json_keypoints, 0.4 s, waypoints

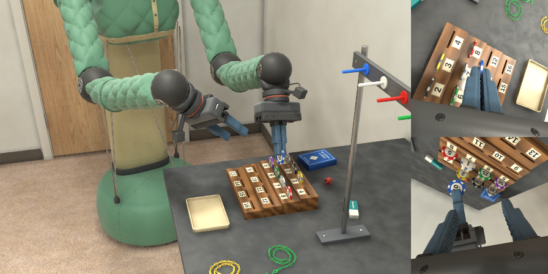R 1035 -24 181, 12 72 -68, -81 -32 -48, 59. L 1088 79 133, 53 -19 -83, -4 -98 20, 2. Camera 2045 -496 774, -82 32 -47, 38 92 -4
{"right": {"points": [1021.1, -110.6, 262.3, 1067.3, -10.7, 200.0, 1002.6, -36.4, 161.6]}, "left": {"points": [1024.8, 101.9, 232.6, 1087.3, 68.4, 135.2, 1088.2, 89.9, 130.9]}}

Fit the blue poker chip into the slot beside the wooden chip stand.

{"right": {"points": [1016.3, -135.1, 271.7, 1062.4, -35.2, 209.4, 997.7, -60.9, 171.0]}, "left": {"points": [1078.5, 131.8, 219.8, 1132.4, 108.9, 114.6, 1136.2, 128.5, 114.2]}}
